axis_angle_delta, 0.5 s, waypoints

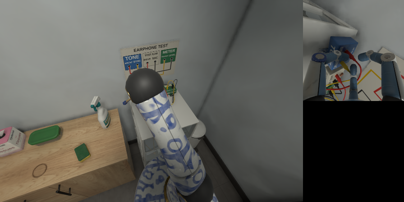R 659 150 70, 76 5 -65, 65 -1 76, 25, tips 0 -20 133, 18 10 132, -17 10 132. Base. Head -9 48. Camera 18 139 693, 66 -10 -74, -16 -99 0

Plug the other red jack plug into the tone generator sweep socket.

position: -2.1 -0.1 1.2; rotation: -0.06 1.00 -0.05 0.2; gripper: 2.5; thumb: 0.0 0.0 0.0; index: 0.0 0.0 0.0; middle: 0.0 0.0 0.0
base: 0.0 0.0 0.0
head: -0.2 0.0
